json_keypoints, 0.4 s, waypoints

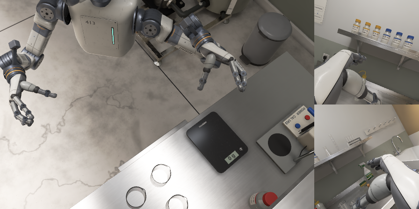R 450 -104 1142, 33 93 -14, 88 -25 41, 96, tips 15 -12 123, 21 106 124, 4 106 125, -13 107 122, -28 104 102. L 352 417 1258, 93 9 -35, -8 -90 -44, 96, tips 15 12 123, 21 -106 124, 4 -106 125, -13 -107 122, -28 -104 102. Camera 783 216 2018, -41 3 -91, -13 99 9
{"right": {"points": [409.8, -216.2, 1158.9, 399.1, -89.8, 1118.0, 500.9, -119.1, 1165.5], "thumb": [14.9, -12.0, 123.1], "index": [21.1, 105.6, 124.2], "middle": [3.9, 106.3, 125.3], "ring": [-12.6, 106.7, 121.6], "little": [-28.2, 104.3, 102.2]}, "left": {"points": [240.1, 406.2, 1299.7, 347.4, 365.2, 1232.2, 356.5, 469.1, 1283.0], "thumb": [15.0, 11.9, 123.1], "index": [21.1, -105.6, 124.2], "middle": [4.0, -106.2, 125.3], "ring": [-12.6, -106.9, 121.5], "little": [-28.2, -104.4, 102.2]}}

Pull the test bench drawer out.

{"right": {"points": [413.0, -206.7, 1139.9, 407.1, -81.1, 1107.2, 497.7, -108.2, 1138.1], "thumb": [14.9, 0.0, 124.1], "index": [21.1, 92.2, 125.4], "middle": [3.9, 94.3, 125.3], "ring": [-12.6, 94.7, 121.6], "little": [-28.1, 95.3, 107.2]}}
